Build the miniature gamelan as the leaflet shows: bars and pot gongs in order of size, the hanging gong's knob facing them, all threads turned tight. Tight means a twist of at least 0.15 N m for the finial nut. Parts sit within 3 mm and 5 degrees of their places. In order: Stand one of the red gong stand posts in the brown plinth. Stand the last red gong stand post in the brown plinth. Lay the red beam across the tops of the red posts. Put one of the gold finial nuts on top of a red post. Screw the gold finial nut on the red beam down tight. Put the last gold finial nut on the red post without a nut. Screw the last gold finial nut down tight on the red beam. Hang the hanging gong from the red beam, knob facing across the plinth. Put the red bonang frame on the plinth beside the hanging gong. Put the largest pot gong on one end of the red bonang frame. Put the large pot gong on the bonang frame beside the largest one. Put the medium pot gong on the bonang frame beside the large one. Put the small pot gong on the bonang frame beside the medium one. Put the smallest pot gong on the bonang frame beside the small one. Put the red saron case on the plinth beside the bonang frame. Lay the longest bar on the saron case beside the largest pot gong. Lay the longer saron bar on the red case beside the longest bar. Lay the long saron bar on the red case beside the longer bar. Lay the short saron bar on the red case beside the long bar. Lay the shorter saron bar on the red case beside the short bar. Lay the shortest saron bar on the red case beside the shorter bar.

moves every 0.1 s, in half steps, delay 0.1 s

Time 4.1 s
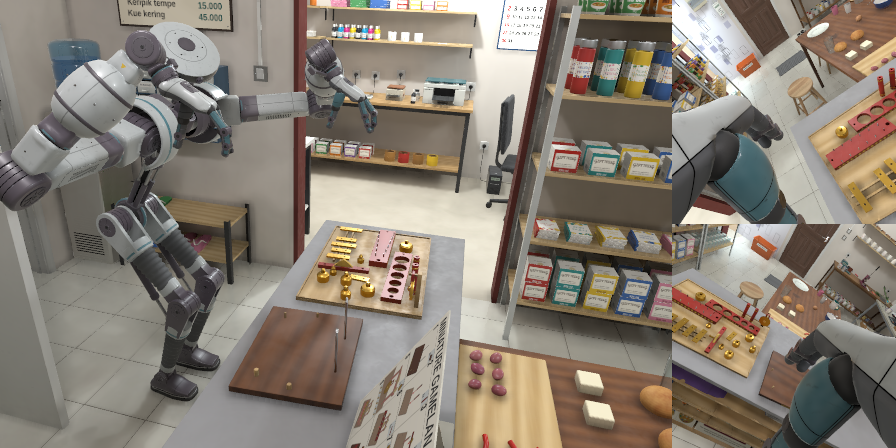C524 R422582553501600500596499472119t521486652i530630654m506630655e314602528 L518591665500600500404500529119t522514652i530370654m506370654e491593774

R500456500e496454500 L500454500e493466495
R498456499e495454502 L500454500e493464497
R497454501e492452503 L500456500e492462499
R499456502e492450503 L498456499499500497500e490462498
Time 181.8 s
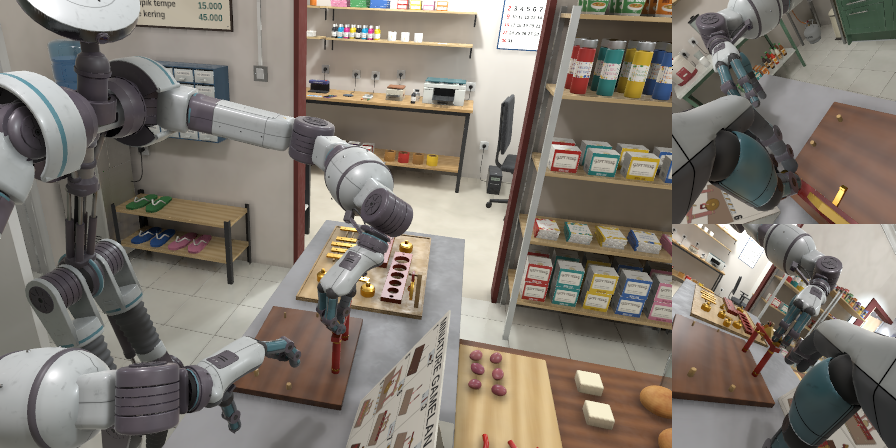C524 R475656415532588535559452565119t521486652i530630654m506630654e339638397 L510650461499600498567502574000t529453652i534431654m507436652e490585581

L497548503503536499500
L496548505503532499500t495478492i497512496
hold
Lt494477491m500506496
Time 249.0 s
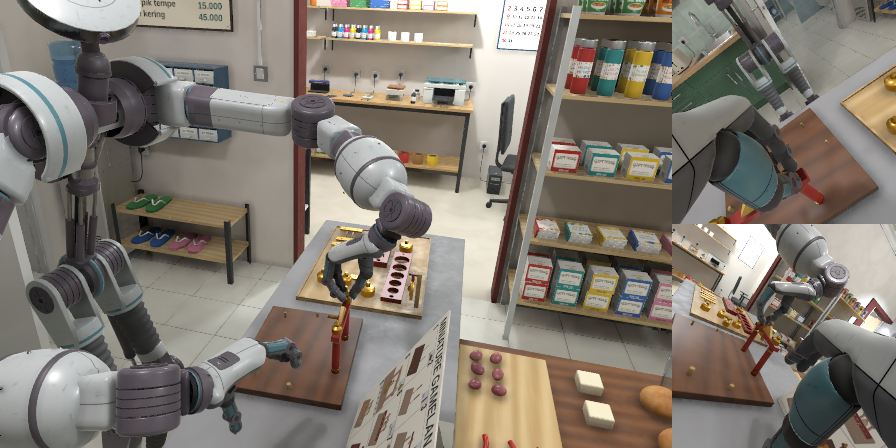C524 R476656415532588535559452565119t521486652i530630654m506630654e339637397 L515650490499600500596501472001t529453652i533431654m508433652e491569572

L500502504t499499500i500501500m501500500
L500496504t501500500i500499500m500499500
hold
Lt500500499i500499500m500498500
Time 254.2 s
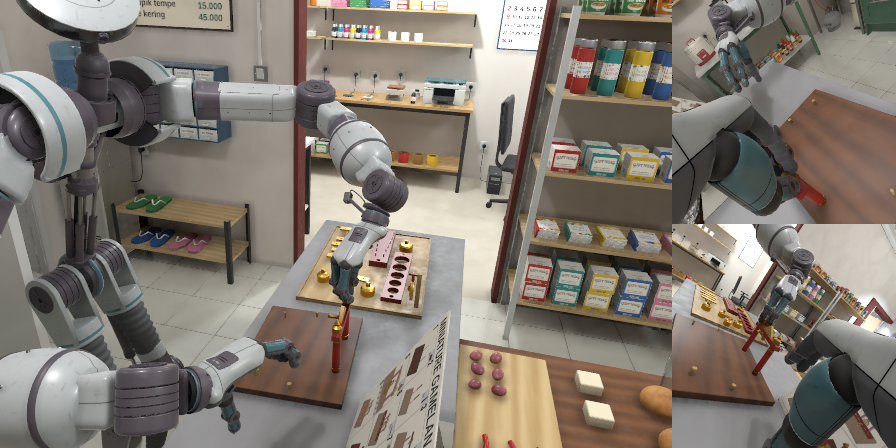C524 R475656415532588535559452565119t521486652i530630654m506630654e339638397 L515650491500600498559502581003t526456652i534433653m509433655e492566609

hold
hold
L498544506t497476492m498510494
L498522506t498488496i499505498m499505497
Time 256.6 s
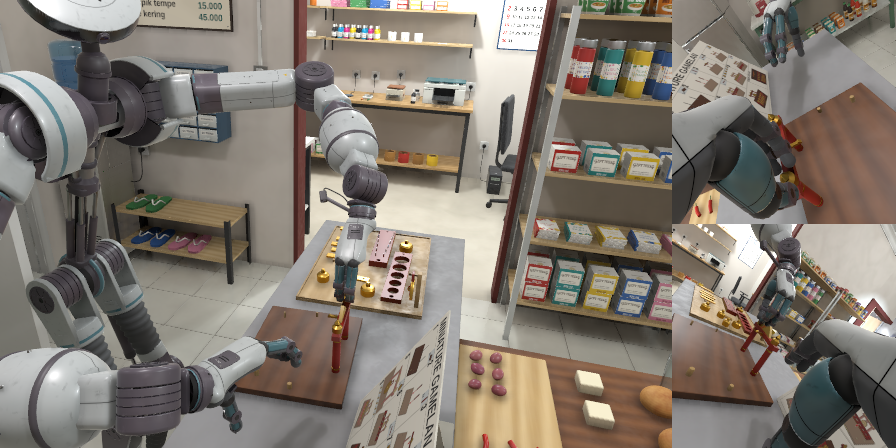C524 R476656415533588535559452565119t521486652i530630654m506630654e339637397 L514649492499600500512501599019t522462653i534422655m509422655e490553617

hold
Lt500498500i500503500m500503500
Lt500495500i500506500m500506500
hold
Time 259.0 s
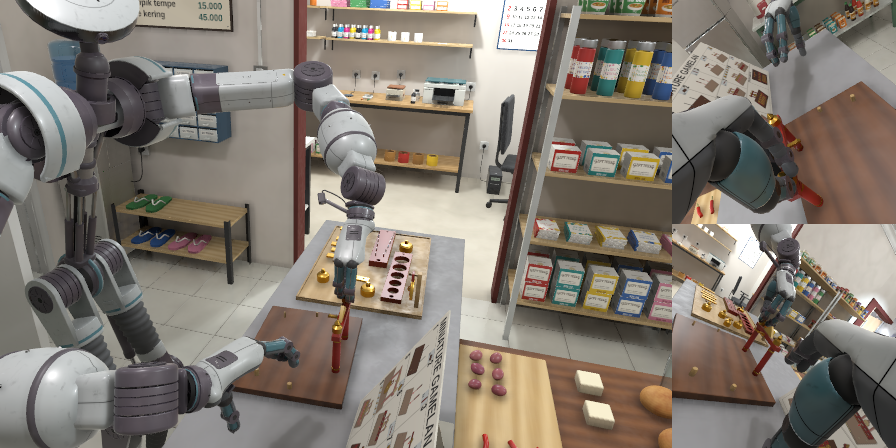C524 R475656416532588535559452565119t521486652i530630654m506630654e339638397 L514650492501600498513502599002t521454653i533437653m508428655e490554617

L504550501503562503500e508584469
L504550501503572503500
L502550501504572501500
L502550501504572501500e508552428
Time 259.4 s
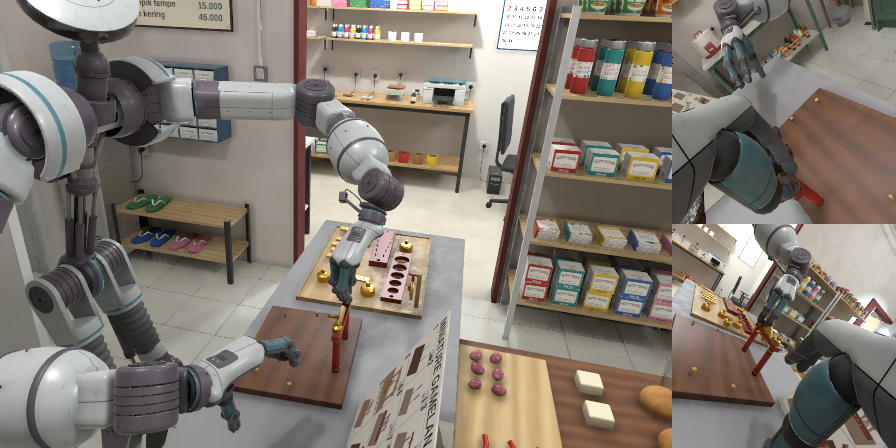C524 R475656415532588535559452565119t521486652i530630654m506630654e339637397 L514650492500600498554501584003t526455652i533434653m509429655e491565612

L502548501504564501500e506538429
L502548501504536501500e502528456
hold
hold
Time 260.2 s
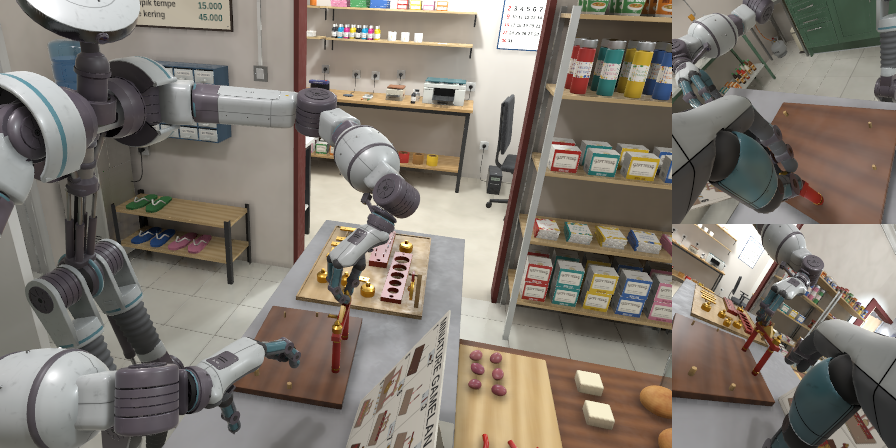C524 R475656415532588535559452565119t521486652i530630654m506630654e339638397 L515650491500600500579500561004t530454652i534430655m508429655e492569601

L501498503
L499500502t500501500i500499500
L497502501500494500500t500502500i500499500m500500499
L498506499500462500500t500504500i500496500m500497499e496486539
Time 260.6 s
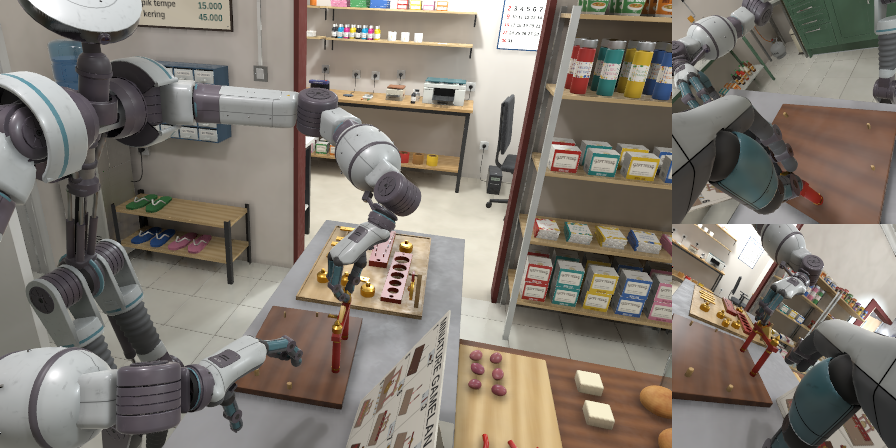C524 R476655415533588535559452565119t521486652i530630654m506630654e339637397 L515649492500600500578500562007t530456652i534429655m508428655e492569602

L499506502500426500500t500503500e493470570
L499504504497414501500t497503501i500495500m500495500e489458575
L497500503496416500500t494502501i500496500
L496502500497428501500t494502501e489436539
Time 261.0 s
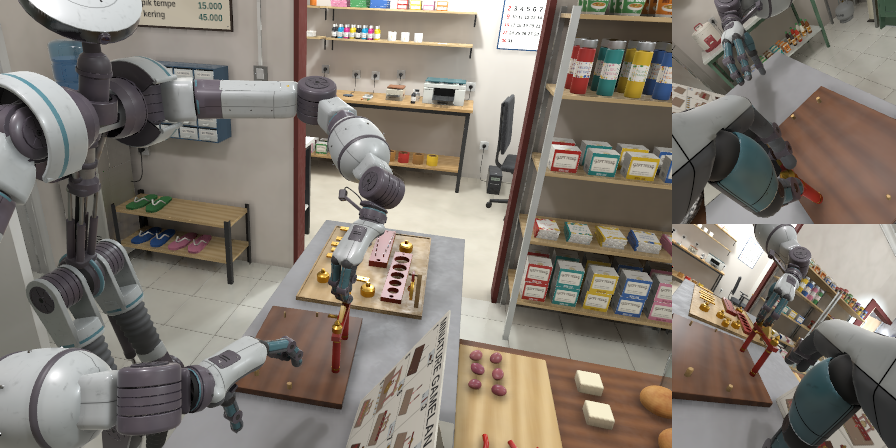C524 R476655415533588535558452565119t521486652i530630654m506630654e339637397 L515649492500600501539499592015t528459653i534424655m508423654e491562613

L496506499497440501500t495501500
L499504497498448499500t497501500
L499502497498452499500e490396470
L497502501498466499500
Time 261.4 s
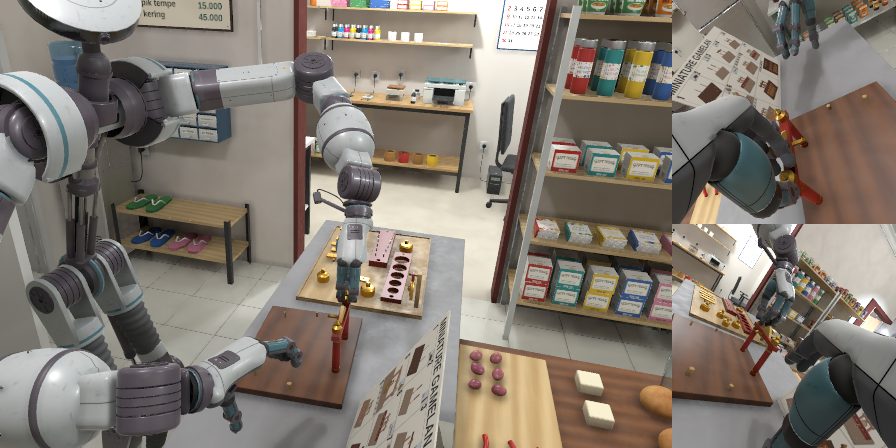C524 R476655415533588535559452565119t521486652i530630654m506630654e339637397 L514649492499600500491500600019t522461653i534422655m508422654e489541614

hold
hold
L502502501500500500500
hold
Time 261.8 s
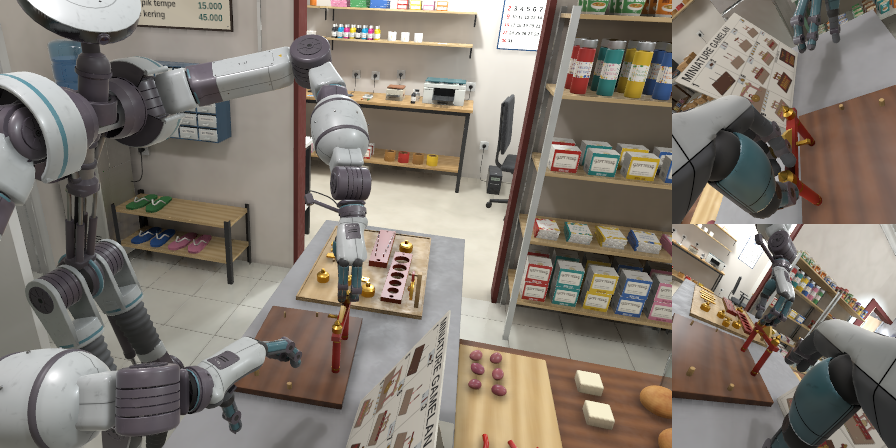C524 R476655415533588535559452565119t521486652i530630654m506630654e339638397 L514649492499600499484501599019t522461653i534422655m508422654e488535612

Lt499500500i500501500
L498504499t499496500i500505500m501504500
Lt500495500i500506500
Li500506500m500505500
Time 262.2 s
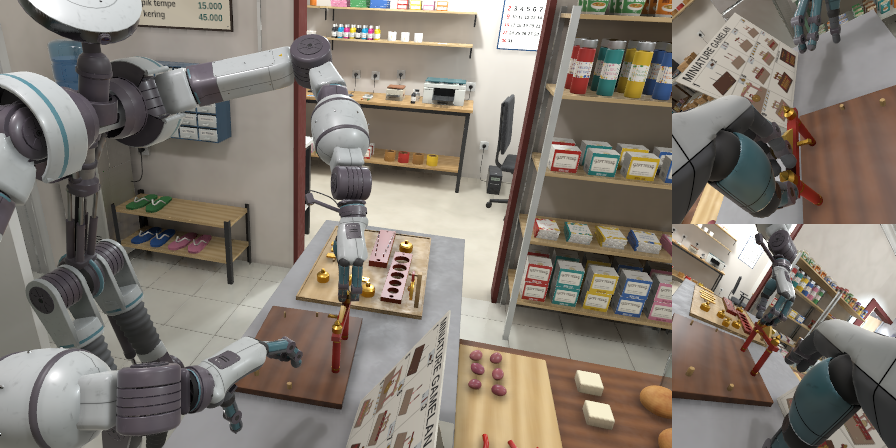C524 R476655415533588535559452565119t521486652i530630654m506630654e339637397 L514649492500600499485501599013t521458653i534426655m509425654e488535612

Lt500496500i500506500m500502500
Lt500496500i500506500m499500500
Lt500496500i500506500m500499500
Lt500496499i499503499m500504499
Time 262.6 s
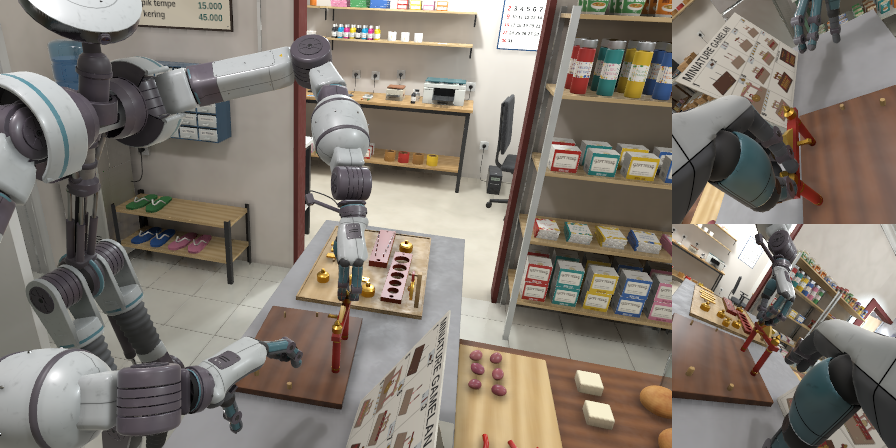C524 R476656415532588535559452565119t521486652i530630654m506630654e339638397 L514649492499600499485501599006t522455653i534432655m509426655e488536612

Lt501489496i498505497m500507497
Lt502482493i497508496m499511496
Lm499511495
L500508500t502482493i498508497e502510501
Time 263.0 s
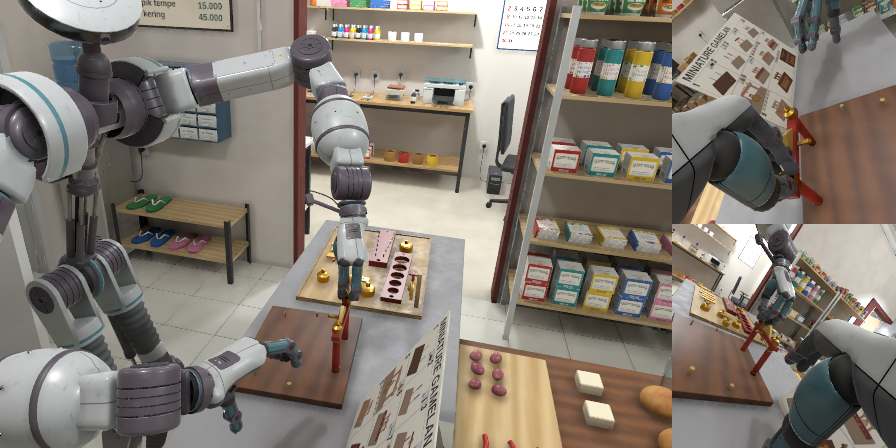C524 R476656415532588535559452565119t521486652i530630654m506630654e339638397 L514649492500600499485501599003t522453653i533434654m509426655e488536612

L500516500m500511495e504518501
L499526502t502480493i499508497m500512495e506526502
L499536502t502477491i498509496e506532500
L499544502504500501500t503474490i498511496m499514494e507536498
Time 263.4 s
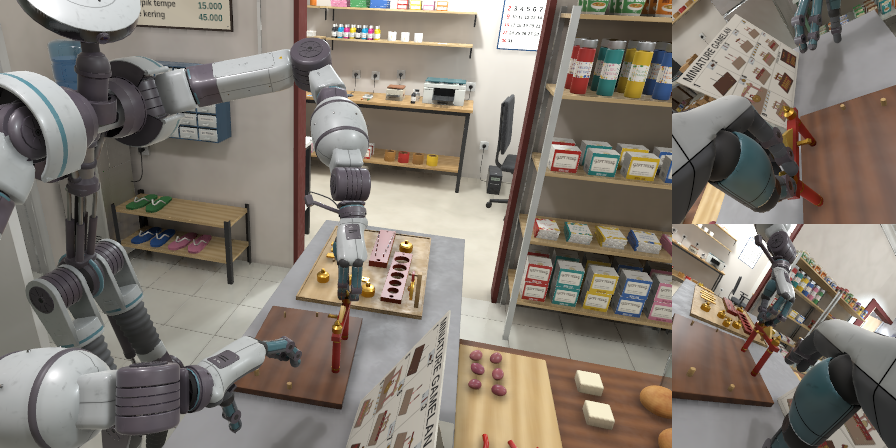C524 R475655415533588535559452565119t521486652i530630654m506630654e339637397 L514650492500600498484502599002t522454653i533436654m509427654e488539614

L499550502i497510496e510538497
L499552502e508534495
Le507526492
hold
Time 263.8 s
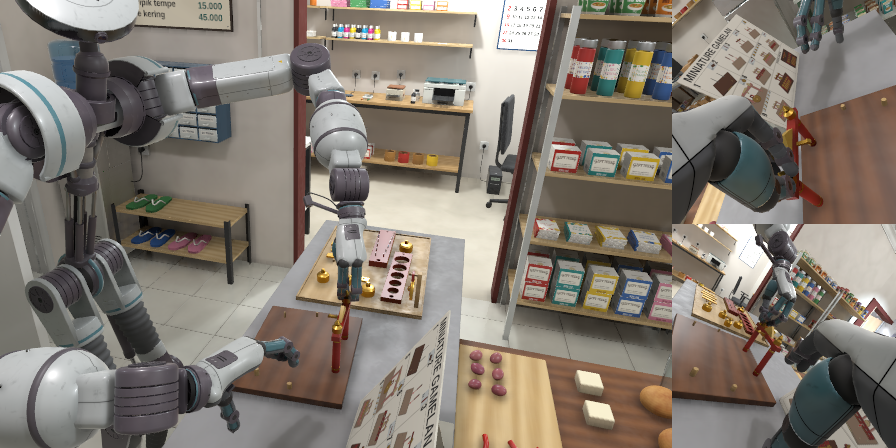C524 R475656416533588535559452565119t521486652i530630654m506630654e339637397 L514650492501600498484502599001t521454653i533436653m508428654e488542615

hold
L501552503506520502500e510576514
L501552503506540502500e510628530
L503552503503548503500e507640522
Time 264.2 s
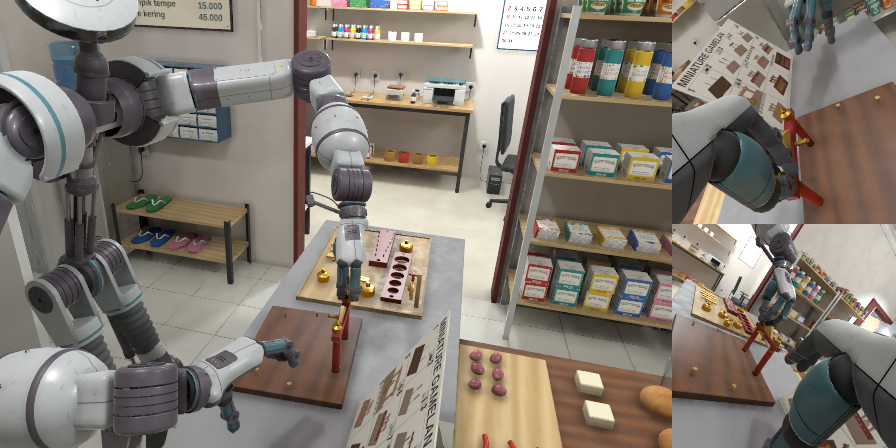C524 R475656415532588535559452565119t521486652i530630654m506630654e339638397 L514650492501600499493501600001t522454653i533436654m507429654e489546617

L501552503503558503500
L499552502504566501500
L500552500504572501500t499478491i498511495m501510495
L497552501506572502500t498479492i498510496m501508496e506558438
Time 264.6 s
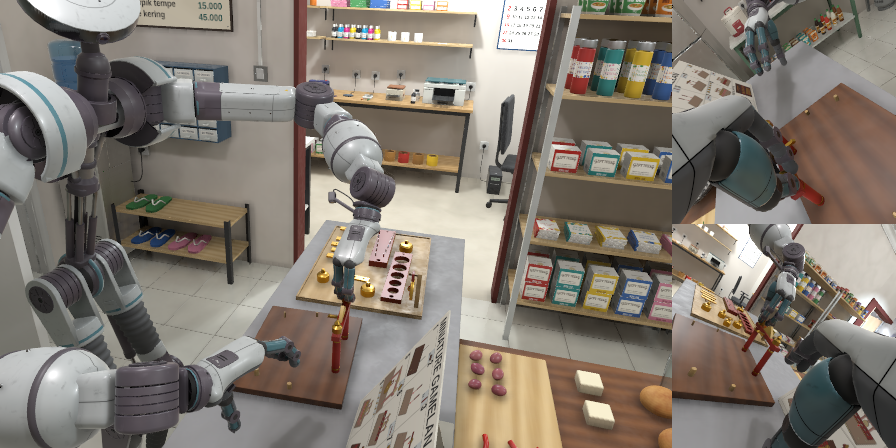C524 R475656415532588535559452565119t521486652i530630654m506630654e339638397 L515650492500600498541502591000t528453652i534433654m507432653e490571616

L497552501506548502500t496484494i498509497m501505497e506536451
Lt494487496i498508498m501503498e501522475
L494550504504506500500
Lt494485495i498509497m501503498
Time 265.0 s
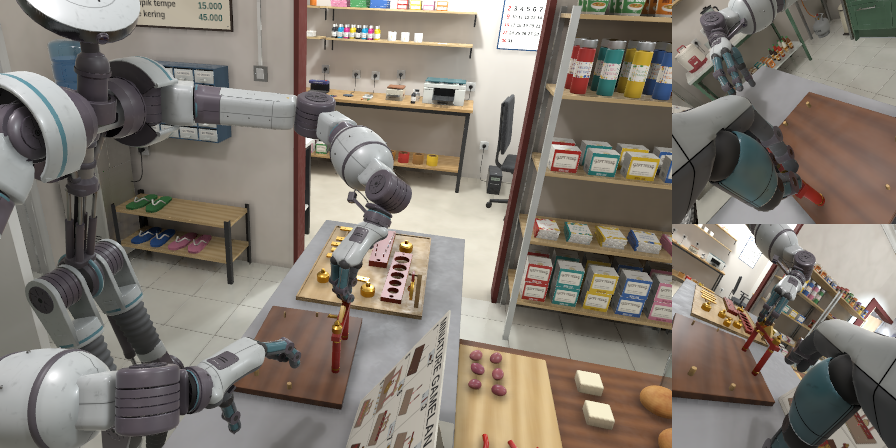C524 R475656415533588535559452565119t521486652i530630654m506630654e339637397 L515650491499600498559502581000t530453652i534433654m507434652e491573610

L496552505503506499500
L496550505503514499500t494483494i497509497m501503498
L498550506503524499500
L498550506504530500500t494481493i497510496m501504497
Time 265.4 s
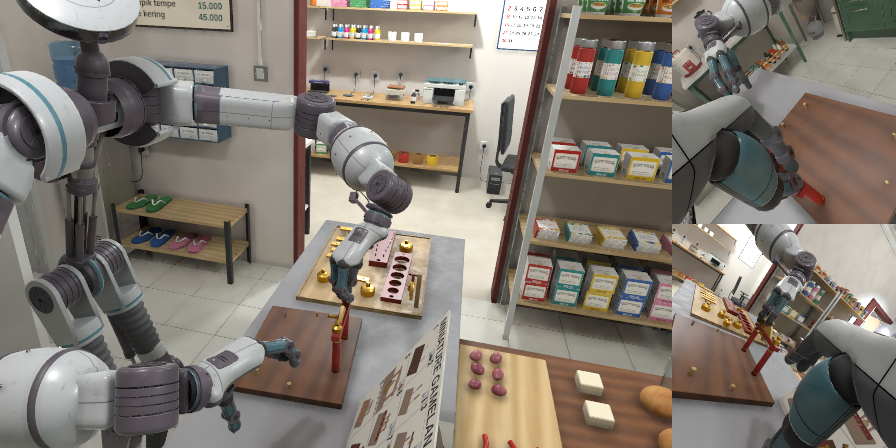C524 R475656415532588535559452565119t521486652i530630654m506630654e339637397 L515650491500600498563502578000t531453652i534433654m508434652e491573609

L498550506504532500500
L498550506503522499500t493480493i497512496
Lt493479492m500504497
L497548507503504499500
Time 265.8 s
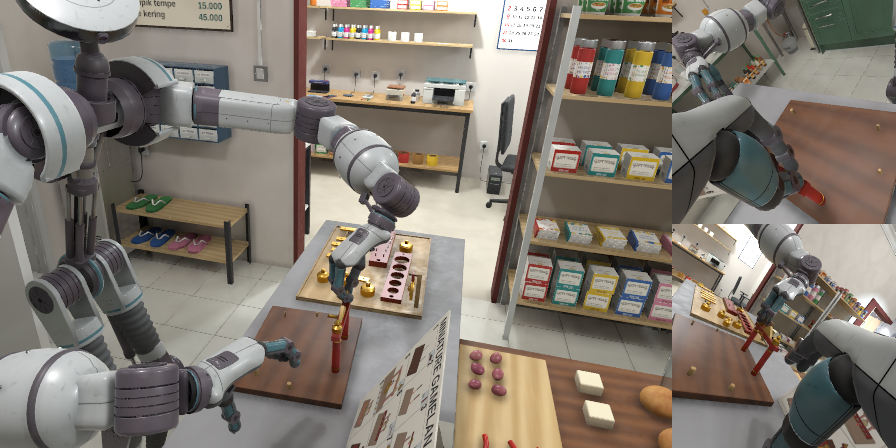C524 R475656415533588535559452565119t521486652i530630654m506630654e339637397 L515650491499600498575502567000t532452652i535432655m508435652e491575604

L497550507t493478491i496513495
L497548507t494478492m500504498
L497536507t495484494i498509496m501501499e500504500
L498520506t493498499i499499499m501493502e501496503
L498512506t491508501i500491501m502488503e501496503
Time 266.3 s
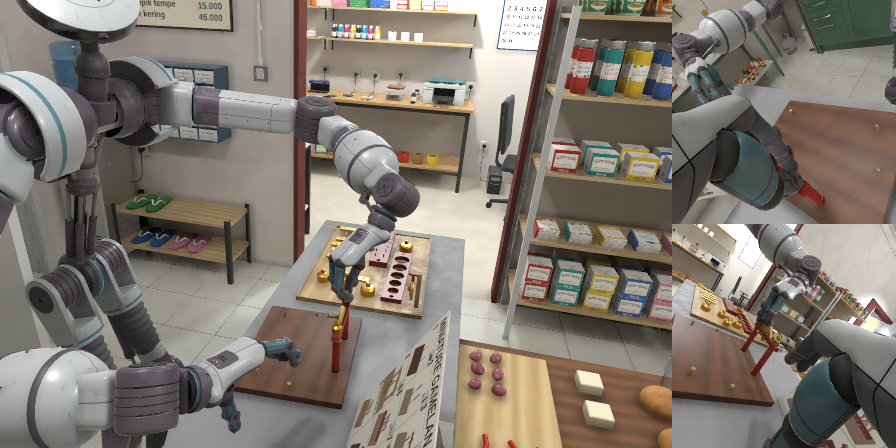C524 R475656415532588535559452565119t521486652i530630654m506630654e339638397 L515650491499600499575502566000t532452652i534432654m507436652e492575604

L496504505t490511501i500491500m501487503
L494502504t489511501i500492500m502486503
Lt495506500i500495500m502490502
L497496501t499501500i500499500m501498500
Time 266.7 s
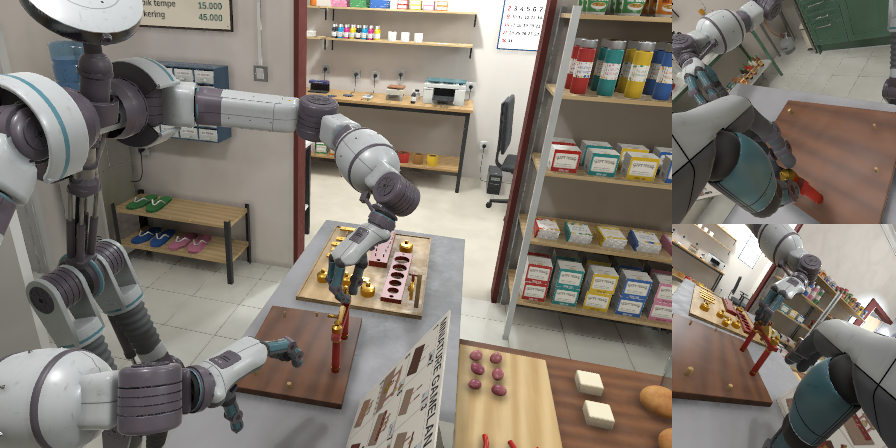C524 R476655415533588535559452565119t521486652i530630654m506630654e339638397 L515650492500600500575501566018t522461653i534422654m508423654e492574605

L500490500i500501500m500502500
L501478498
L500470500
L499478502
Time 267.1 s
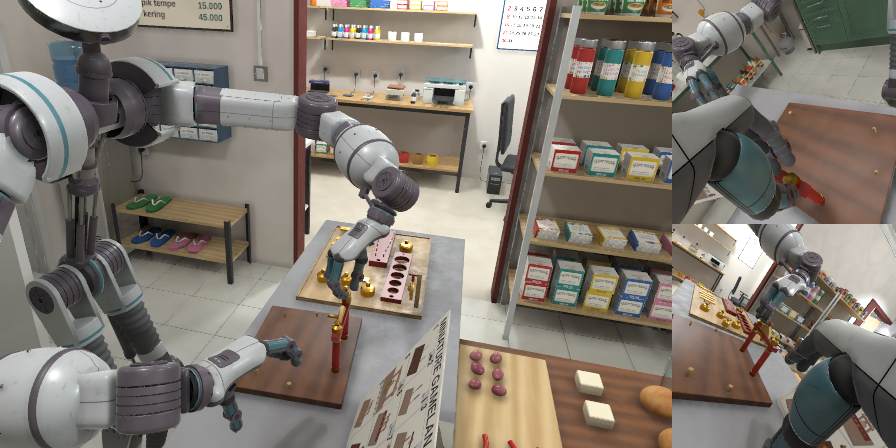C524 R476655415533588535559452565119t521486652i530630654m506630654e339637397 L515646492500600499576500565021t521462653i534422654m509422655e492572605

hold
hold
hold
hold
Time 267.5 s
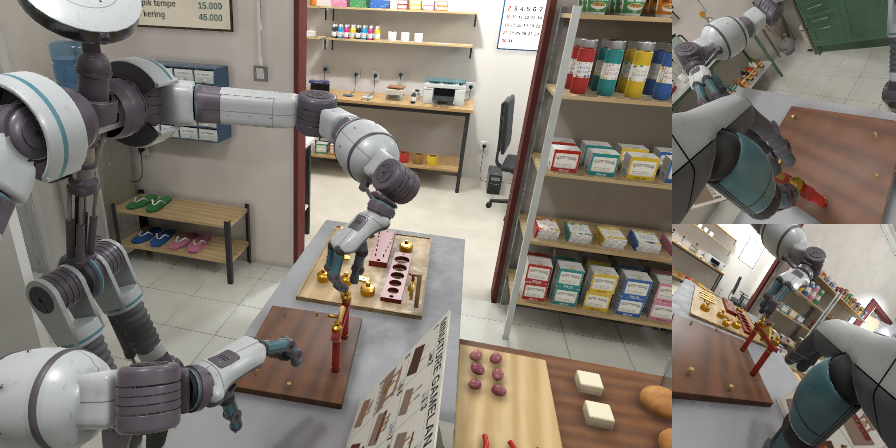C524 R476655415533588535559452565119t521486652i530630654m506630654e339637397 L515642492500600499576500565020t521462653i534422654m509422655e492570606

hold
L498506499
L501506498
hold
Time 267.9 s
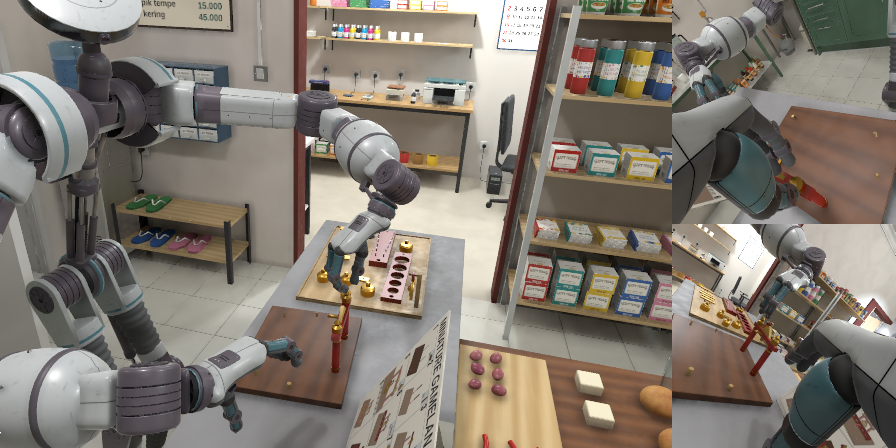C524 R476655415533588535559452565119t521486652i530630654m506630654e339637397 L515643492500600500576500565020t521462653i534422654m509422655e492571606

hold
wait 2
Lt500504501i499494502m499503498
Lt500519503i497478504m498516484
Lt500532503i494462502m498522463
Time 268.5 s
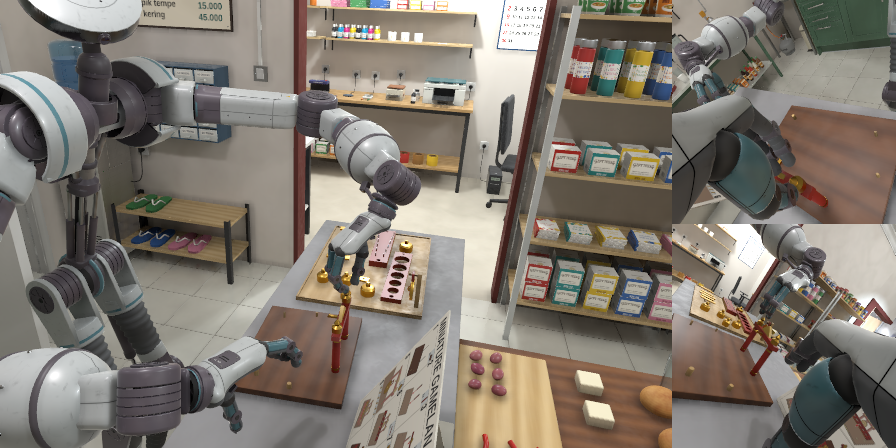C524 R476655415533588535559452565119t521486652i530630654m506630654e339637397 L515643492500600500576500565021t521463653i534421655m509423654e492571605

Lt501543498i492463498m500516452
Lt501533496i494471495m501506459
Lt500520496i493485496
Lt500508498m501501490
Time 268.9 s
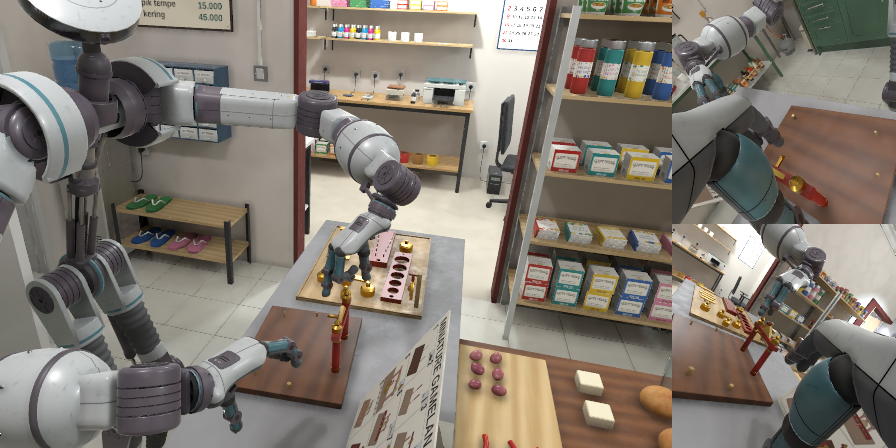C524 R476656415532588535559452565119t521486652i530630654m506630654e339637397 L515643492500600500576500565074t522506654i526377655m508445603e492571605

hold
Lt500495501i500501500
L504490506500498500500t500491501i500504501e499488504
L512476513500496500500t500489501i500506501e498482510
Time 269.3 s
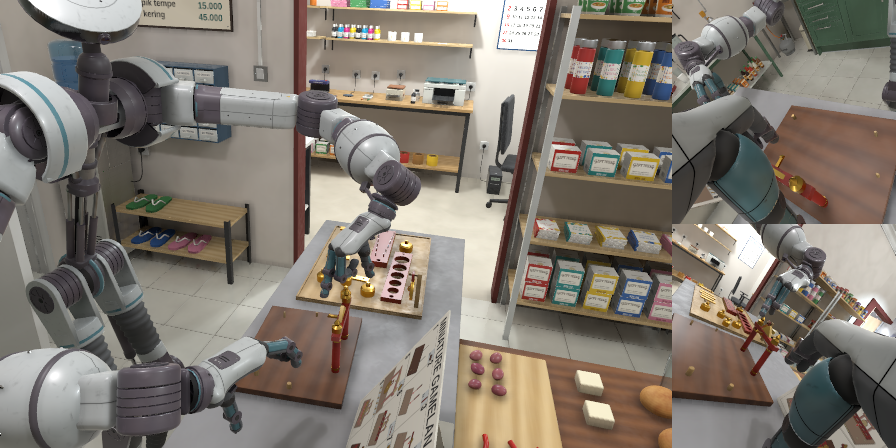C524 R476656415532588535559452565119t521486652i530630654m506630654e339637397 L515643492500600500576500565083t522512652i521372653m509446593e492571605

L530474528500490500500t500490500i500506500e498484523
L546490543499482502500t500490500i500506499e497494535
L560500555500476500500t500489500i500507499e494500545
L570506563500474500500t500489500i500508499e491502546
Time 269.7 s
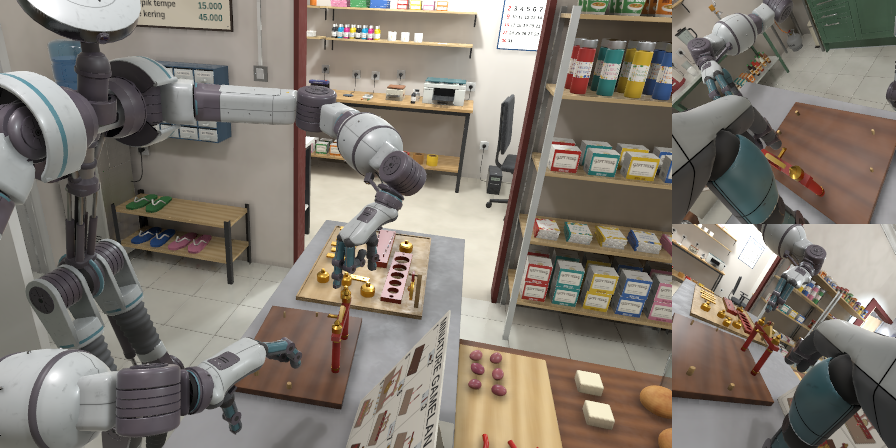C524 R476656415532588536559452565119t521486652i530630654m506630654e339638397 L521639497499600500570501571063t522498653i522384655m509446593e491568610

L571516566500472500500t500489500i500509500e492506544
L571522568500472500500t500489500i500510500e491510541
L571522568500472500500t500490500i500510500e490510537
L572520564500472500500t500491500i500511500e490508532
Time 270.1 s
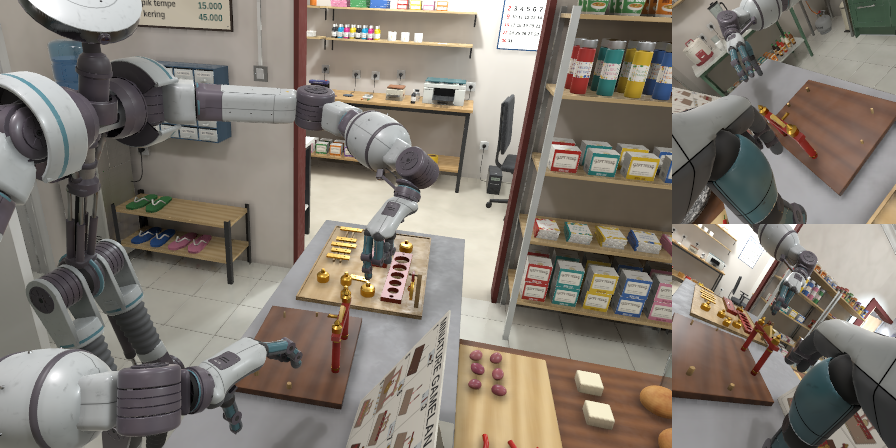C524 R476656415532588535559452565119t521486652i530630654m506630654e339638397 L536642512499600500554501584044t522485653i522395655m509446593e490569619

L569530565501472498500t500492500i500511500e493512529
L568530564501472498500t500492500i501511500e493514525
L563524558501474498500t500501500i500503500e492512521
L552526548501478498500t500495499i501507499m500500499e495512513
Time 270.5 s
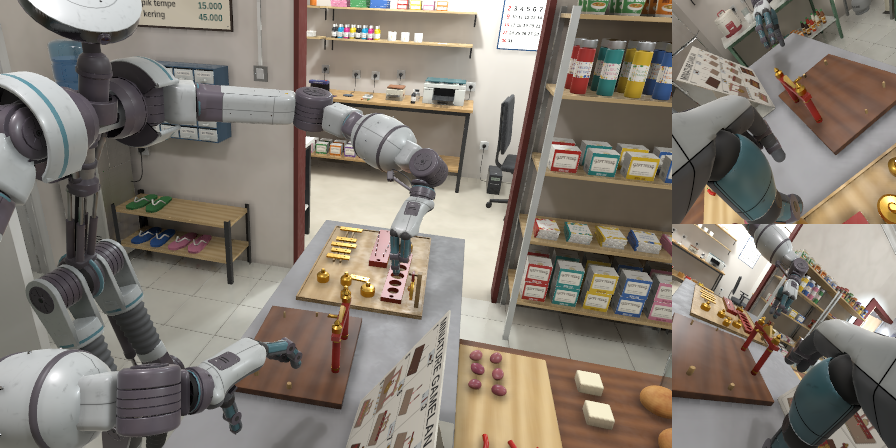C524 R476656415532588535559452565119t521486652i530630654m506630654e339638397 L552647525499600500535501594027t522474653i522408655m509446593e488572626

L535534532501484498500t500501500i500501500m499500500e498516506
L521528519501492498500t500497500i500504500e499512504
L510516508t499500500i500499500m500500501
L501512503500498500500t500490498i501510498m501500498
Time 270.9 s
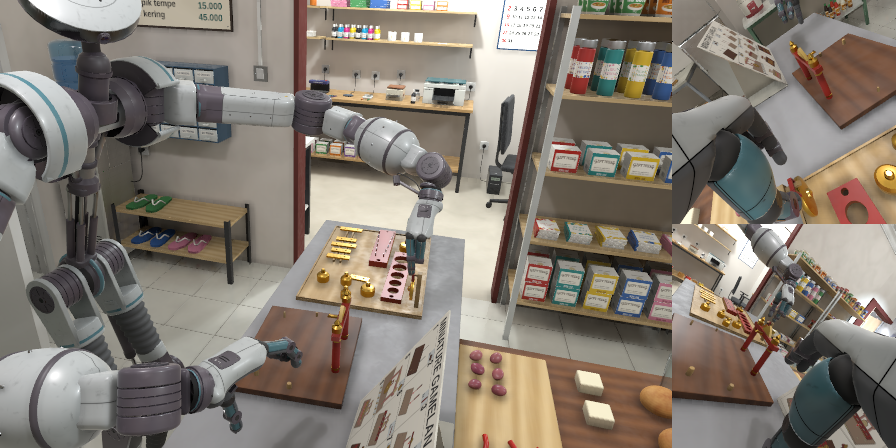C524 R476655415533588535559452565119t521486652i530630654m506630654e339637397 L560652533500600499524501597024t522473653i523412655m508446593e487574627

Lt500499500i500501500m501500500
Li499498500
Lt500494499i500504499m500500499
Lt500501501i500499501m499500501
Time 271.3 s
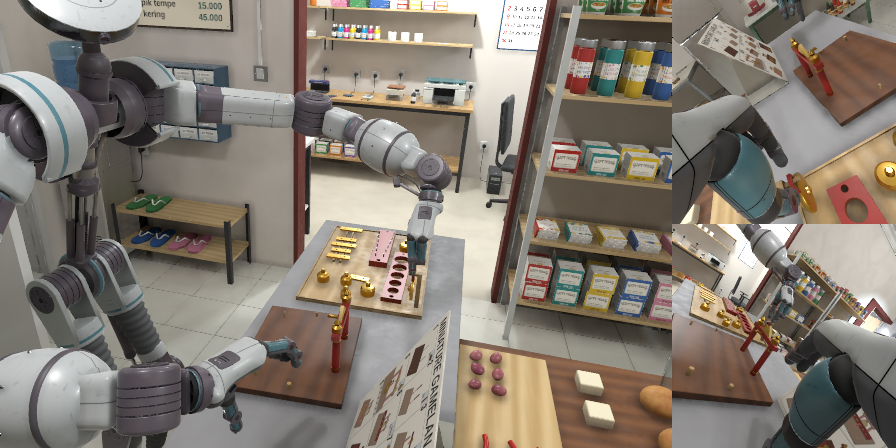C524 R476656415532588535559452565119t521486652i530630654m506630654e339637397 L560653533499600499523501597019t521469653i523415654m509446592e487575627

Lt500498500i500501500m499500500
Lt500503501i500497501m500500501
L502498501
L502496501
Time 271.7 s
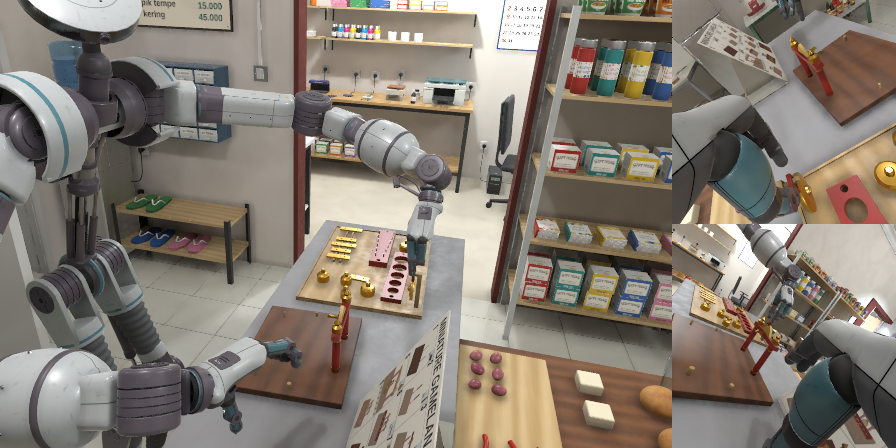C524 R476656415532588535559452565119t521486652i530630654m506630654e339637397 L561654533500600499523501597017t521468653i523415654m509446592e487575627

L500496500
hold
L500500500
hold
L500504500
L501522498
